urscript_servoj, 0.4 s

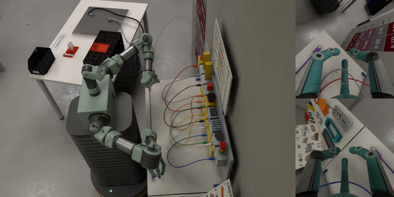R joints 105 39 -139 139 114 -132 49, 351 -379 917, 16 -73 -67, -13 66 -74, 28, tips 0 -22 147, 19 11 146, -19 11 146. L joints 101 45 -133 139 120 -141 51, 350 390 921, 13 73 -67, 12 66 74, 28, tips 0 22 147, 19 -11 146, -19 -11 147. Torso joints 363. Base. Camera 447 -1101 2553, -7 62 -78, 99 -2 -11
servoj([1.8291, 0.6837, -2.4176, 2.4283, 1.9944, -2.2993, 0.8552]) # right
rq_move(204) # right
set_thumb([0.000, -0.022, 0.147]) # right
set_index([0.019, 0.011, 0.146]) # right
set_middle([-0.019, 0.011, 0.146]) # right
servoj([1.7709, 0.7845, -2.3142, 2.4202, 2.0886, -2.4660, 0.8891]) # left
rq_move(204) # left
set_thumb([0.000, 0.022, 0.147]) # left
set_index([0.019, -0.011, 0.146]) # left
set_middle([-0.019, -0.011, 0.147]) # left
set_torso([0.363])
set_base([0.000, 0.000, 0.0000])

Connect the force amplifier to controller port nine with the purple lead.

servoj([1.6131, 0.5085, -2.3981, 2.3530, 2.0701, -2.2386, 1.1588]) # right
set_thumb([0.000, -0.023, 0.147]) # right
set_middle([-0.020, 0.011, 0.146]) # right
servoj([1.5715, 0.6273, -2.3493, 2.3697, 2.0930, -2.3863, 1.1809]) # left
set_index([0.020, -0.011, 0.147]) # left
set_middle([-0.020, -0.012, 0.147]) # left
set_torso([0.370])
set_base([0.000, 0.000, -0.0003])
